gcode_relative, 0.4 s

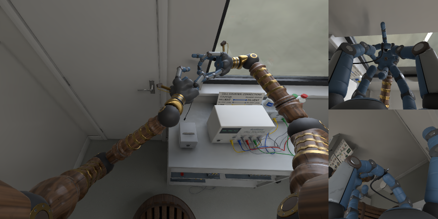R 761 -187 1348, -5 100 -7, 0 -7 -100, 4, tips 0 -11 162, 115 0 177, -1 12 162, -116 0 177. L 660 -139 1355, 90 -42 -4, 31 59 75, 56, tips 0 38 179, 38 0 179, 0 -38 179, -38 0 179. Base. Head 0 50. Camera 116 -3 1755, 64 0 -77, 0 -100 0

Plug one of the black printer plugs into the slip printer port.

T1 G91 G1 X-1.0 Y0.5 Z0.6 A0.0 B0.0 C0.0 S0.0
T2 G91 G1 X3.6 Y-1.9 Z-1.9 A0.0 B0.0 C0.0 S55.8
